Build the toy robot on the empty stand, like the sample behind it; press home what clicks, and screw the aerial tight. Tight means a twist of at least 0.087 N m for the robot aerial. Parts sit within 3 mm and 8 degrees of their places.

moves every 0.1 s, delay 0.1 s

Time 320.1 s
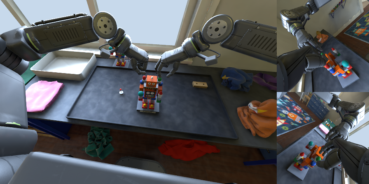C552 R523568330491600501401491512020t512523604i520556606m505556605r492534555l482533550e605531279 L499568333509600499401509512000t529444585i517465553m504466554r492470552l482470548e405534309

Rt539527488i502545492m500538502r499506527l499500514
Rt539542474i502553481m499554494r495539545l493517533
Rt520549464i501540480m498559478r494577528l486552532
Rt498542467r495578503l485565511
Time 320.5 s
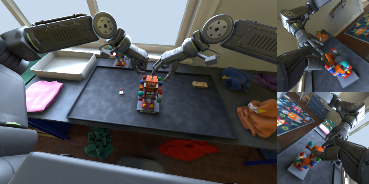C552 R523568330491600501401491512036t556553589i522604596m505600606r490551595l481539574e605531279 L499568333509600499401509512000t529446585i517465553m504466554r492469550l481469546e405534309

Rt488526480i500508493l488550493
Rt490511493i500498501m499507493l495521489 L500500498
Rt497497504i498466514m500489506r500496503 Lt500499500
Rt499486513i496429501m500442509r503455514l502482509
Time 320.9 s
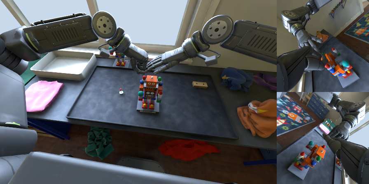C552 R524569330492600501401491512018t548586563i522613588m504620594r486617587l466597577e605531279 L499568333509600499401509512000t529446585i517465553m504467553r492469550l481469546e405534309

Rt492477519i495426467m500416481r505420493l511447504
Rt483474517i497454454m500431453r506426460l516436477
Rt483482510m500468451r502458452l512454463 L500499499
Rt489491504i500500488l506484465
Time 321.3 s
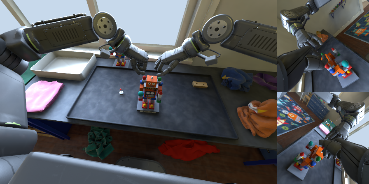C552 R523568330491600501401491512000t537563583i517535560m504534569r491533571l477536572e605531279 L499569333509600499401509512000t529445586i517465553m504466554r492469550l481469546e405534309

Rt496496501i500500496r501500490l503499486
Rt499497501r500500495l501500495
R500502499t499498501r500501496l501501497 L500502499
R500507499 L500506499
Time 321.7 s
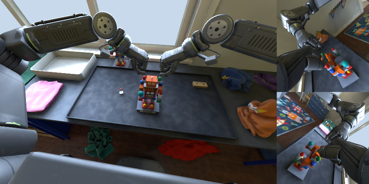C552 R523568330491600501401491512000t530556585i517535553m504534554r492531552l482531548e605531279 L499568333509600499401509512000t529445586i517465553m504466554r492469550l481469546e405534309

R500515499t499499500 L500514499
R500523499 L500523499
R500526499 L500526498
R500525498 L500525498499500500500
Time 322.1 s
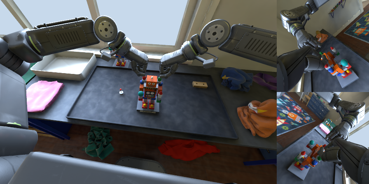C552 R523573330491600501401491512000t529555586i517535553m504533554r492531550l482532546e605534279 L499573333509600499401509512000t529445586i517465553m504466554r492469550l481469546e405537310

R500518499 L500519498
R500513499 L500512499
L500507499
hold
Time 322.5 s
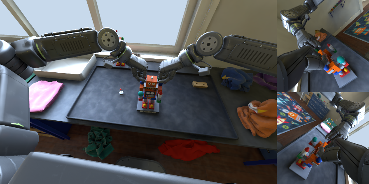C552 R523579330491600501401491512000t529555586i517535553m504533554r492531550l482532546e606536280 L499579333509600498401509512000t529445586i517465553m504466554r492469550l481469546e404539310

R500501499
hold
Rm501501499
hold
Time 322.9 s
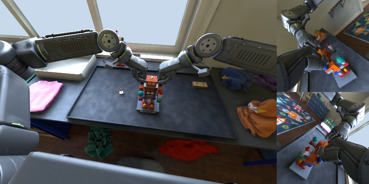C552 R523579330491600501401491512000t529555586i517535553m504533554r492531550l482532546e606536280 L500579333509600498401509512000t529445586i517465553m504466554r492469550l481469546e404539310

hold
R500502499 L500502500
R500503500 Lm501500500
Rm500499500 L500503500
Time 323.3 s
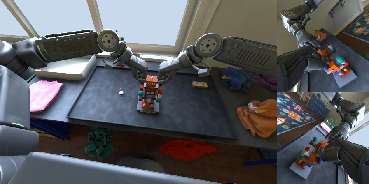C552 R523579330491600502401491512000t529555586i517535553m505534553r492531550l482532546e606536280 L500579333509600499401509512000t529445586i517465553m504466554r492469550l481469546e405539310

R501504500 L500504500
R501505500m499499501 L500505500
R501506500499500499500
Lm500501499
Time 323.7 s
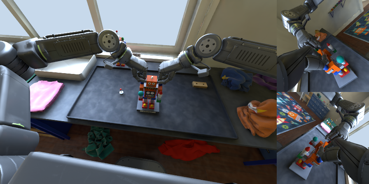C552 R524580331491600502401491512000t529555586i517535553m505533554r492531550l482532546e606537280 L500579334510600499401510512000t529445586i517465553m505466554r492469550l481469546e405540311

hold
Lm499500500
Rm500501500 L499505500m499500500
hold
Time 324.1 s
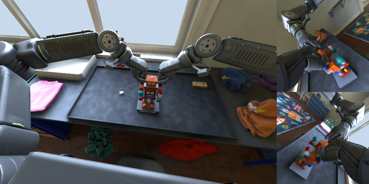C552 R524580331491600502401491512000t529555586i517535553m504533554r492531550l482532546e606537281 L500579334510600499401510512000t529445586i517465553m505467554r492469550l481469546e405540311

hold
R500507500 L499506500
R500508500 L499507501
R500509500 L500509501
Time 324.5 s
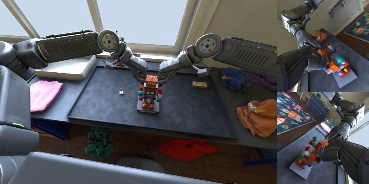C552 R524580331491600502401491512000t529555586i517535553m504534554r492531550l482532546e606537281 L500579334510600499401510512000t529445586i517465553m504467554r492469550l481469546e405540311

R501510500m501500500 L500510501m500499500
L500511501
R501511501 L499511501
hold
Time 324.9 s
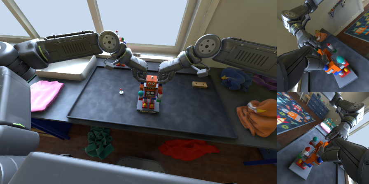C552 R524580331491600502401490512000t529555586i517535553m505534553r492531550l482532546e606537281 L500580334510599499401510512000t529445586i517465553m504466553r492469550l481469546e405541311

hold
R501507501e499499501 L500508501
R501505501e499496500 L500505500499500502500
R501502500 L500502500m501500500e501494500
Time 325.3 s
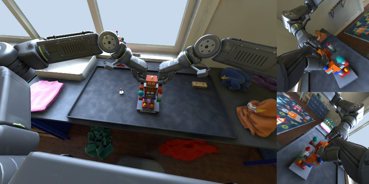C552 R523580331490600502401490512000t529555586i517535553m505534553r492531550l482532546e606537281 L500580334511599499401511512000t529445586i517465553m504466554r492469550l481469546e405541311

R501498499m499500501 L499499499e501494500
R502492499 L498492499
R505484498 L495484499
R516473496 L483473500
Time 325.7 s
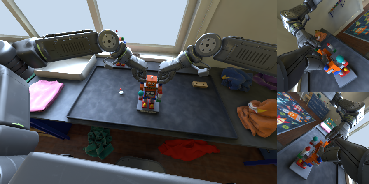C552 R524579330491600501401491512000t529555586i517535553m504534554r492531550l482532546e605535279 L499579333509600499401509512000t529445586i517465553m505466554r492469550l481469546e404538310

R527466494 L472466500m499500500
R531468493m500500499 L468468501
R528474495 L472474502
R519484497 L481484502
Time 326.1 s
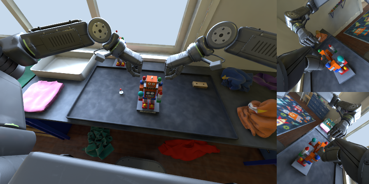C552 R531570329491600501401491512000t529555586i517535553m504534554r492531550l482532546e609533274 L492570334509600499401509512000t529445586i517465553m504466554r492469550l481469546e399536306

R510492499500500500500
hold
R501499499
hold
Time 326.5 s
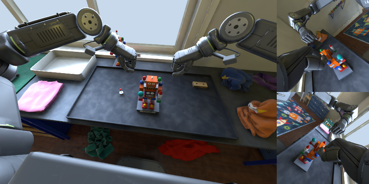C552 R535567329491600501401491512000t529555586i517535553m504534553r492531550l482532546e610533273 L488567334509600499401509512000t529445586i517465553m504466554r492469550l481469546e397536305

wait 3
R500500499
hold
hold
Lt500501501i500502503
R500500499 Lt499512511i500505521m500502510
Lt495533520i501490544m500492535r500499502
Lt489548518i503458549m500466548r500499503l501499502
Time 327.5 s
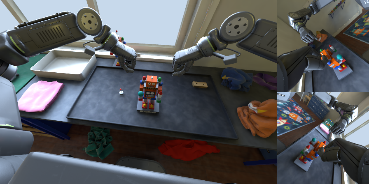C552 R535567329491600501401491512000t529555586i517535553m504534553r492531550l482532546e610533273 L488567335509600499401509512000t529452592i517470564m504468559r492469550l481469546e398536305

Lt486547509i504443533m501445540r500499504l501499503
Lt490535500i502454509m501452519r500499504l501499503
Lt492520497m501473503r500500501
Lt496511497i499493498m500489499r500499501
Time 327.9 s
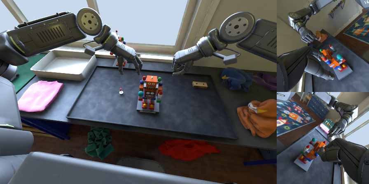C552 R535567329491600501401491512000t529555586i517535553m504534553r492531550l482532546e610533273 L488567334509600499401509512074t516503605i520415606m505417606r492467554l482468549e398536305

Lt497505498i500497499m500496499r500499501l500500501
hold
L499501500500498500500t499493501i500508501m500506500
L497504502500494501500t500487501i500512500m500512500
